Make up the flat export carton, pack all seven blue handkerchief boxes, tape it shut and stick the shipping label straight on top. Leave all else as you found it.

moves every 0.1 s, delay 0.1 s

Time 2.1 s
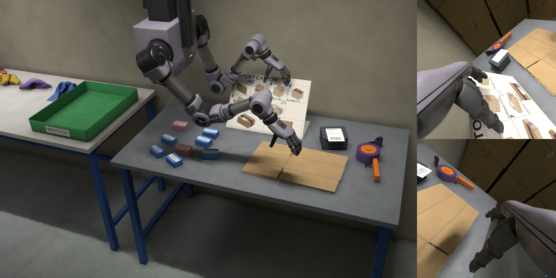C533 R565770640500600500592500460096t515488623i526605624m505606625r484606622l460602603e480752688 L571754767500600500408500540096t515512623i526395624m505394625r484394622l460398603e498765793

hold
Lt507496501i500497499m500499500
Lt537473501i501491496m500491499r500496499l500499500
Lt558443487i503475486m500478495r499486495l499495497
Lt550419467i504468477m500461483r497472485l498490493
Lt509413453i503471476m500465479r497470480l496483486
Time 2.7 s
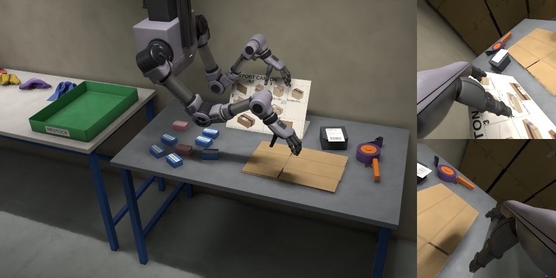C533 R565770640500600500592500460096t515488623i526605624m505606625r484606622l460602603e480752688 L571754767500600500408500540088t553487623i527385620m505383624r483388620l460397603e498765793

Lt485439464i502485485r498479484l496484484
Lm500491491r499489490l498491490
Lt490492496i500497496r499495495l499496495
Lt492495498
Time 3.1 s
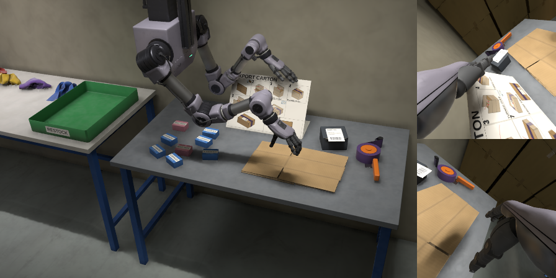C533 R565770640500600500592500460096t515488623i526605624m505606625r484606622l460602603e480752688 L571754767500600500408500540032t563401576i530360601m505348603r480357600l456380589e498765793

Rt507504501i500503499m500501500
Rt537527501i501509496m500509499r500504499
Rt558557487i503525486m500522495r499514495l499505497
Rt550581467i504532477m500539483r497528485l498510493 Lt501500500
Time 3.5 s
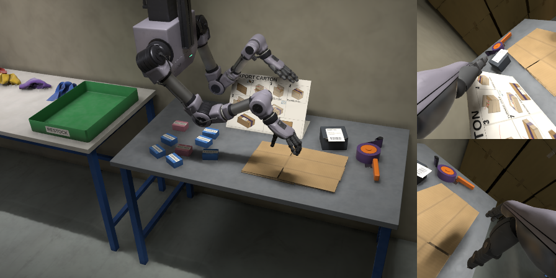C533 R565770640500600500592500460096t528495625i526609623m505609625r484607622l460602603e480752688 L571754767500600500408500540028t556396574i530360601m505346602r480355598l456380589e498765793

Rt509587453i503529476m500535479r497531480l496517486
Rt485561464i502515485l496516484 Lt499500500
Rm500508491r499511489l498510490 Lt497499500
Rt490508496i500503496 Lt496499500
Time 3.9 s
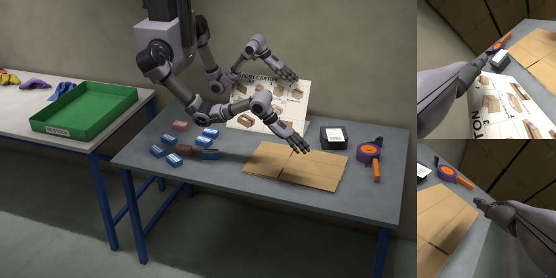C533 R565770640500600500592500460037t570593580i530640601m505650605r480641602l457618591e480752688 L571754767500600500408500540029t557397574i530360601m505346602r480355598l456380588e498765793

Rt492505498l500502497 Lt499500500
L497503498500502501500
Rl500500499 L493509495499504503500
Rl500500499 L485517489497508507500
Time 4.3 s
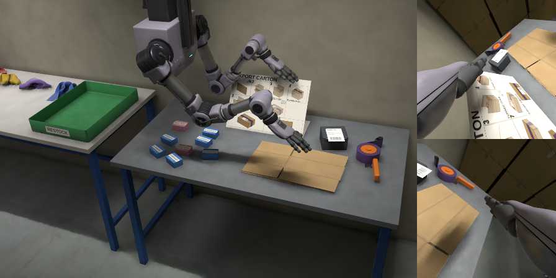C533 R565770640500600500592500460028t557604574i530640601m505653602r480645597l456620588e480752688 L570755767499600500409499541028t555396574i530360601m505346602r480355598l456380588e497766794

Rt501500500l500500499 L476525484495513510500
Rl500500499 L469530480494516512500
Rt499500500l499503496 L463532478493518513500
L460530477492518514500
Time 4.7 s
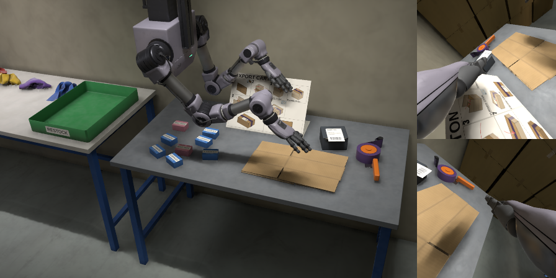C533 R565770640500600500592500460028t557604574i530640601m505653602r480645597l457618590e480752688 L562764761487599496417492555028t555396574i530360601m505346602r480355597l456380588e491767796

L458528479491518514500
L456524481490517514500
L453522481489516515500
L451518482488516515500
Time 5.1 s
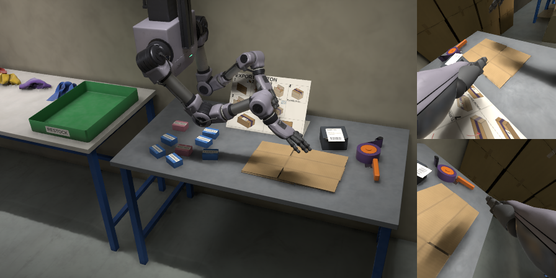C533 R565770640500600500592500460027t555604574i530640601m505653602r480645597l456619589e480752688 L544775752467594490436486575028t555396574i530360601m505346602r480355597l456380588e480768798

L450515483487515515500
L449511486486515515500
L449508487486514516500
L447504488484513516500
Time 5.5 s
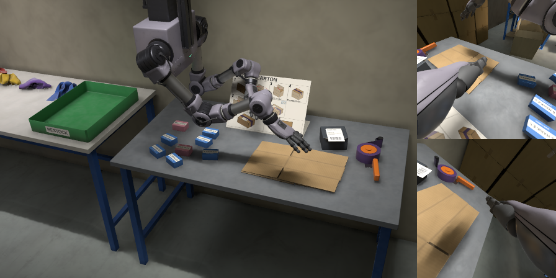C533 R565770640500600500592500460027t555604574i530640601m505653602r480645597l456619589e480752688 L523781744446583484457490590028t555396574i530360601m505346602r480355597l456380588e470768800

L447499489483512516500
L448495491483511516500
L449491493482510516500
L449486494481509517500
